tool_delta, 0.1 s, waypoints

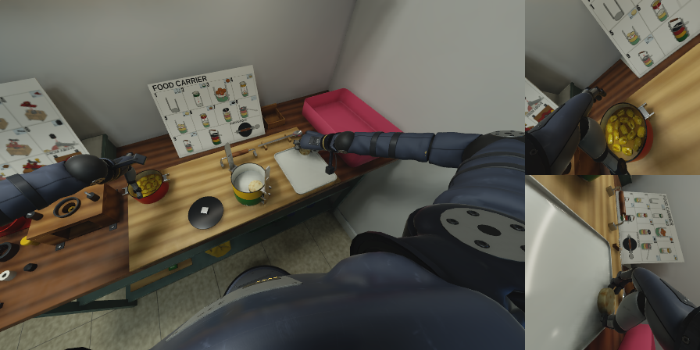R 192 585 538, 9 84 53, -95 -9 29, 44, tips 14 17 124, 24 76 125, 7 75 124, -10 40 63, -21 39 56. L -428 523 337, 0 100 0, 36 0 -93, 96, tips 15 34 108, 21 -128 109, 4 -128 110, -12 -129 106, -30 -124 85. Head -19 56. Camera 619, 0 83 56, 100 0 0

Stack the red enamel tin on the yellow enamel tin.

R500500500500500500485t501506499i499496499m500498500r500500496l500501498 L500500500500500501500t500500500i500500500m500500500r500500500l500500500
